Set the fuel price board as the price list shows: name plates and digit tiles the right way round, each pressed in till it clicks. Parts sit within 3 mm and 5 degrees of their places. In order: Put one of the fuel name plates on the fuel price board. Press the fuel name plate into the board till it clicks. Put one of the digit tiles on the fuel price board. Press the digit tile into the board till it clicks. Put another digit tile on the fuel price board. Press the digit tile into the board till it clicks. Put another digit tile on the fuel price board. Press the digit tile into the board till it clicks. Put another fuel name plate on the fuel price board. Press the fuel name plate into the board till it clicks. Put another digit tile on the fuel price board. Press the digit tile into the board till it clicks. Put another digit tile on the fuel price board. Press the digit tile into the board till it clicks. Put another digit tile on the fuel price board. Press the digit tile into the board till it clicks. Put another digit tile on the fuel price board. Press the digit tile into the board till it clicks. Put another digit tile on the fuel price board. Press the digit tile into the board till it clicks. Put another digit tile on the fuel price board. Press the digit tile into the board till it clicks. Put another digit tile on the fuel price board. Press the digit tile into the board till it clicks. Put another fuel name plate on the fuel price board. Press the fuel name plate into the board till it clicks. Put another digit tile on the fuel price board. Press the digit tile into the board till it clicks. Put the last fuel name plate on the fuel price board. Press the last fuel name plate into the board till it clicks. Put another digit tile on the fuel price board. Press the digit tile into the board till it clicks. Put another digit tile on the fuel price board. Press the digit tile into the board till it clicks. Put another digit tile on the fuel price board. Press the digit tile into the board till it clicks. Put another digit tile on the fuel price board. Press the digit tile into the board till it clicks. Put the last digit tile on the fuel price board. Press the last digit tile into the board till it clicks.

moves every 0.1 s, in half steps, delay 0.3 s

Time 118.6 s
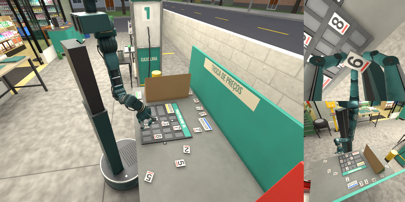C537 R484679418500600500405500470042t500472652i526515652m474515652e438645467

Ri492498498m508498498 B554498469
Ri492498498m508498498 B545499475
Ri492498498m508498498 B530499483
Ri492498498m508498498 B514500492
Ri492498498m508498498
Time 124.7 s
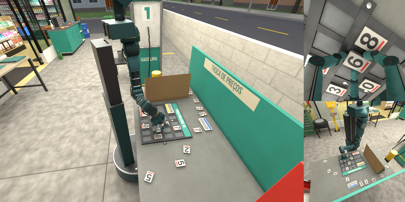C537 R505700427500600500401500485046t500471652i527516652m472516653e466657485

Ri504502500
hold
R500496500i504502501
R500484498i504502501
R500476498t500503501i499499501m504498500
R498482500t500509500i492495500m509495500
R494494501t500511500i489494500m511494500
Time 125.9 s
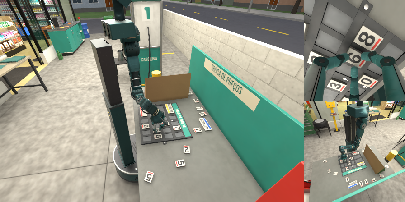C537 R504696426500600500401500485030t500478652i521512653m480512653e466657484

R500504500t500503499i496497499m504498499
R500510502t500498501i501501501m498501501
R500514502
R500522500m498501501
R498528500
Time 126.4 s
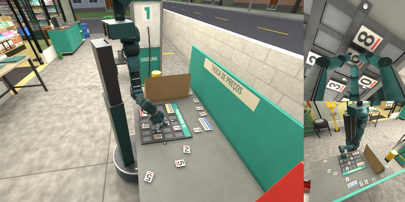C537 R504697426500600500401500485021t500481652i517510652m484509652e466657484

hold
Rt500500501i500500501
R500526500t500503499i496498499m504498499
Rt500504499i495497498m505497498
R500518500t500503499i496498499m504498499
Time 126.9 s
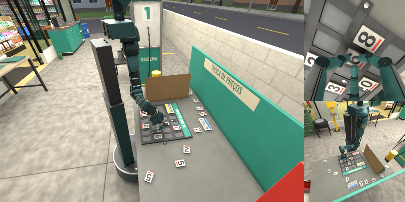C537 R504698426501600499401501485021t500481651i516509651m484509651e466657484

R498496500t500496501i504502501m496502501
R502476500t500485503i514508503m485508503
R528468499t500480502i519511502m481511502
R559474498500498500500
R589482500
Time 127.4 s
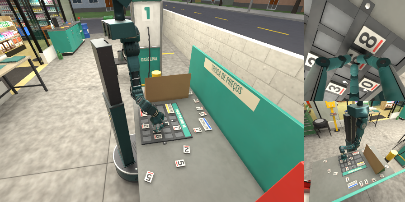C537 R504699427500600500401500485016t500482650i514508650m486508650e466658484

R609484500502498500500
R617490499
R617494499
R615498501
R614500502500502498500
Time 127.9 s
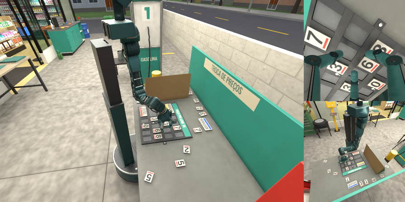C537 R520693426499600500401500484058t500463653i532519652m468519652e473656478

R616502503
R616504503
R614504502500502498500
R610504504
R598504503498504498500
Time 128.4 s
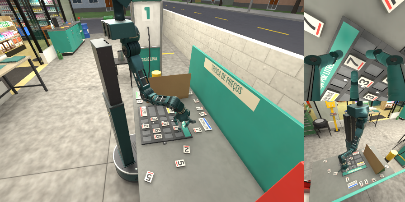C537 R550692426499600501401499485058t500463652i533519652m468519652e489649469

R580506503
R556506502496502498500
R534504502
R516502500498502498500
hold
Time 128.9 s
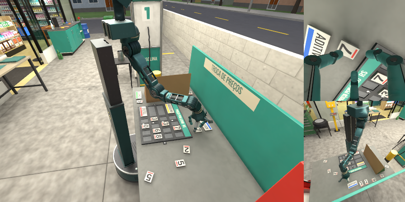C537 R576694427499600501401499487058t500462652i533519652m468519652e506638464

hold
hold
R498524504500496500500
R495544506500494500500
R495548506
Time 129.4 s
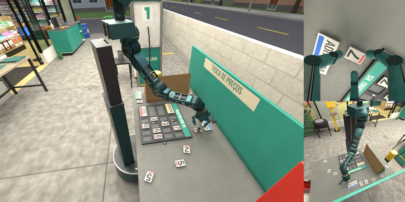C537 R581694427500600500401500488058t500462652i533519652m468519652e510635463

R500532502
R500516500
R500506500
hold
Rt500503500i498499500m502499500
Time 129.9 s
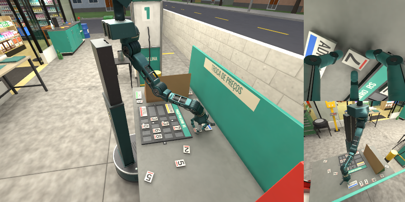C537 R580702428500600500401500485058t500462652i533519652m468519652e510635463

Rt500508500i493496500m507496500
Rt500501500i499499500m501499500
Rt500505499i494497499m506497499
Rt500504500i497498500m502499500
Rm503498500
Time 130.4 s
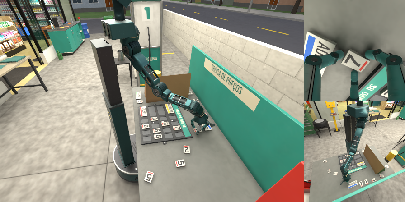C537 R580703428500600500401500485053t500466653i530518652m470517652e510635463

Rt500501500i499499500m501500500
Rt500503498i494497498m506497498
R500498500t500504498i493496498m507496498
R500490500t500506498i493496498m507496498
R500478500t500505499i493496498
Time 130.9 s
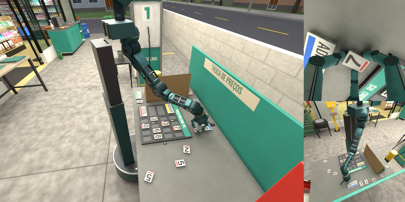C537 R580703428500600500401500485046t500469653i527516652m473516652e510635463

R500466502
R500460500
R500470500
hold
hold
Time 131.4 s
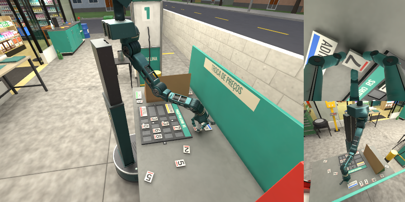C537 R580698428500600500401500485044t500470652i526515652m474515652e509636464

hold
R481494494
R457488489502498500500
R428484482502496500500
R408480478
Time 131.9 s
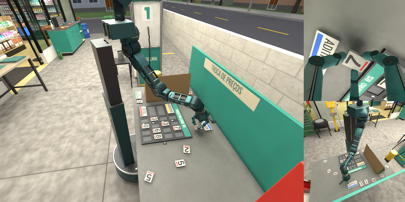C537 R580695428500600500401500485044t500470652i526515652m474515652e509636464

R388484474502498502500
R378488473
R372494472
R370496474
R370498474
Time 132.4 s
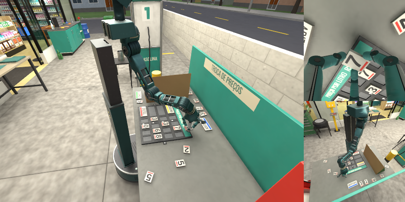C537 R559691423500600501401500483044t500470652i526515652m474515652e497644465

R370500474
R372502474
R372504474500500502500
R372510476
R374516478500502502500
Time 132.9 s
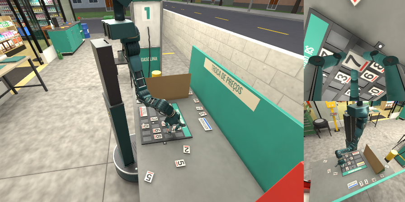C537 R526690416500600501401500483044t500470652i526515652m474515652e479651468

R387522482
R407524484498502500500
R433522489498502500500i493497498m507497498
R456516493i492497498m507497498
R478508498i492497498m507497498
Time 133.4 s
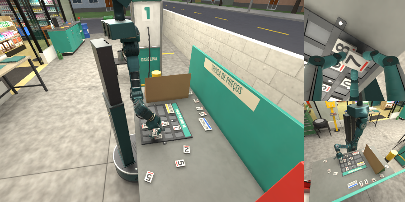C537 R495694411500600501401500484044t500470652i526515652m474515652e467654470

Ri492497498m507497498
Ri492497498m507497498
Ri492497498m507497498
R500502500i492497497m507497498
R500510500i492497497m507497498
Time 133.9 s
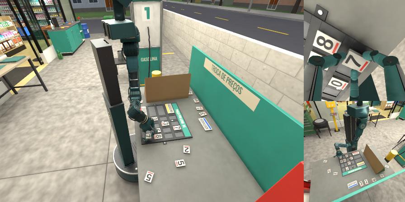C537 R487696410500600500401500484044t500470652i526515652m474515652e464654471

R500518500500502500500i492498497m507497498
R500518500i493498498m507497498
R500512500t500503499i494498498m505498498
Rt500501500i498499500m502499500
Rt500499500i501500500m499500500
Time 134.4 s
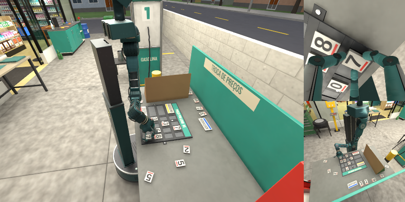C537 R487699410500600500401500485044t500470652i526515652m474515652e464655471

Rt500499500m499501500
Rt500498500i501501500m498501500
Rt500497500i502501500m498501500
hold
Rt500498500i502501500
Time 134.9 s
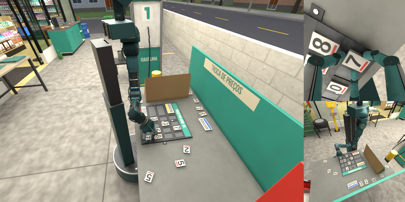C537 R487700410500600500401500485047t500469652i527516652m472516652e464655472

R500498500
R500488500
R500476500t500503500i497498500m502499500
R498480500t500509500i492496500m507496500
Rt500512500i490494500m510494500
R496500500t500511500i491495500m510494500
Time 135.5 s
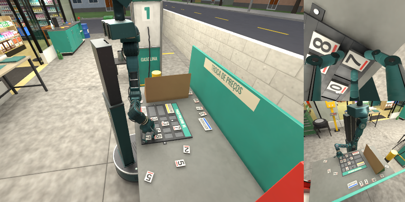C537 R487699410500600500401500485052t500466652i530517653m470517652e464655472

R496500500t500503499i495497498m504498499
Rt500501500i498499500m501499500
Rt500501500i499499500m501499500
R500502500t500505498i495497498m506497498
R500504500t500499500i500500501m499500500
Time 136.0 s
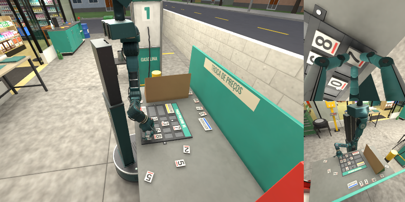C537 R486697410500600500401500485027t500479652i519511652m481511652e464654471

R500508500t500502499i497498499m503498499
R500514502t500499501i501501501m499500501
R500522502t500501500i498499499m502499500
R500526502t500503499i494497498m505497498
R500528502
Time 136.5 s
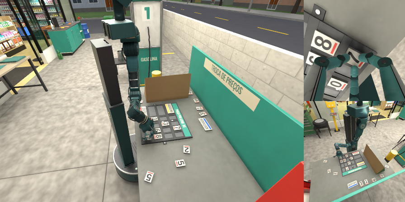C537 R486697409500600500401500485023t500480652i517510652m483510651e464654471

hold
hold
hold
R496500502i499500500
R500480504t500496502i505503502m495503502
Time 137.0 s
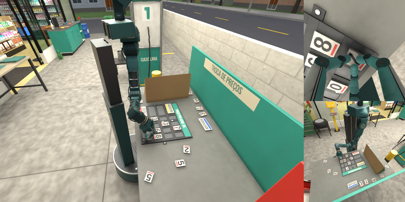C537 R487699410501600499401501485013t500483650i511507650m487507649e464654471

R521466514498498500500t500487502i515508503m486508503
R547460531494494497500t500481502i520512503m481511503
R568456556491490493500t500485501i516510501m485509501
R581450573493488489500m491505500
R584448582497484488500t500497500
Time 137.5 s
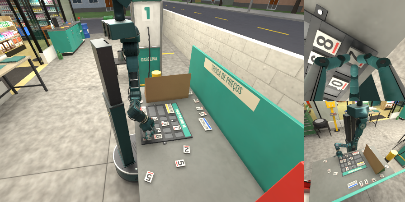C537 R488696410501600499401501485024t500478652i516509651m483510651e464655472

R584448582502482486500
R580446581504478486500
R579446583506476485500
R579444583504474484500
R582442581502474486500
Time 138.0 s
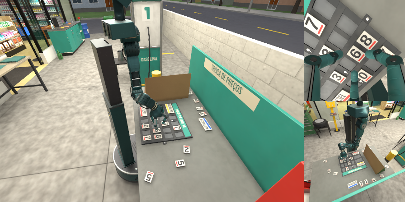C537 R508683428510599495404508473058t500463653i532519652m468519652e467657482

R584438578498472486500
R584436574496472483500
R582434573492474483500
R580432575490474483500
R580432577488474483500
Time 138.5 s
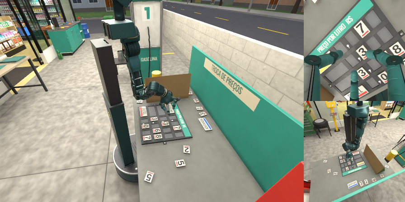C537 R529668449522598499414518453058t500462653i532519652m468519652e472657483

R578434579488472485500
R578436581489472487500
R575436585493470489500
R573438586495470491500
R569438586497470492500
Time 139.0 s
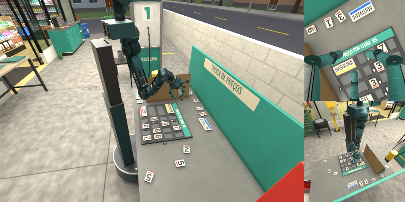C537 R550651468535594496430523432058t500462653i532519652m468519652e484654481

R567438588499468488500
R565436588500468482500
R561434589501470476500
R556432591499470470500
R552434594498468466500
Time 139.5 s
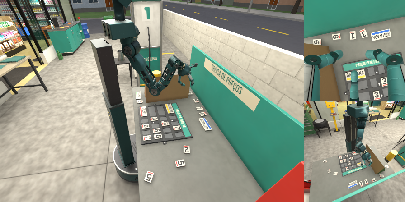C537 R568635490543590502453524415058t500462653i532519652m468519652e505646484

R547438600494466465500
R545458608483464472500
R540482613474460481500
R532518610466458498500
R521546599462458514500
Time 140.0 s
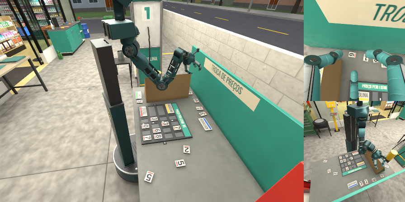C537 R583618514562577514485529406058t500462653i532519652m468519652e516639492

R509560583465464524500
R501562568473472525500
R494556554481480524500
R491548545486484521500
R491544541488486519500
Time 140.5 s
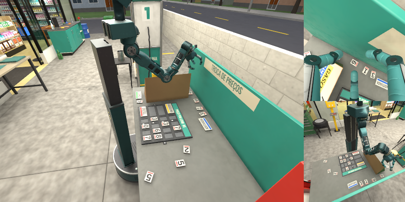C537 R590624540555582513520503402058t500462653i532519652m468519652e524631508

R489542541490488519500
R490542539492490517500
R490542537494492515500
R488542537496494516500
R486540537496496514500
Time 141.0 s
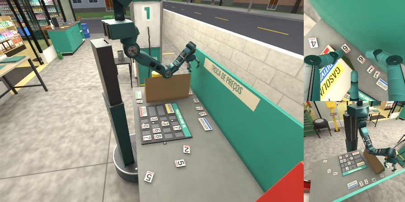C537 R588637553537593508534495406058t500462653i532519652m468519652e526626517

R486542539496496514500
R486544539497496512500
R484544538499496512500
R484544538499498512500
R484544536499500510500
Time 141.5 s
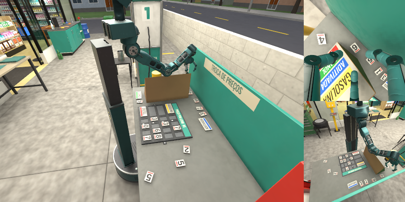C537 R585648562524597506540495408058t500462653i532519652m468519652e525625522

R482544534499500510500
R482544532499502508500
R482544532499502508500
R482544532499502508500
R480544532499502508500
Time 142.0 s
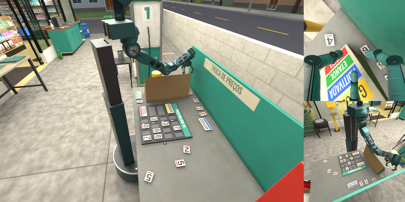C537 R580659572514599504542498409058t500462653i532519652m468519652e524625527

R481544530499504506500
R479546528501504506500
R479546528502504504500
R479546526500504504500
R477546524500504504500
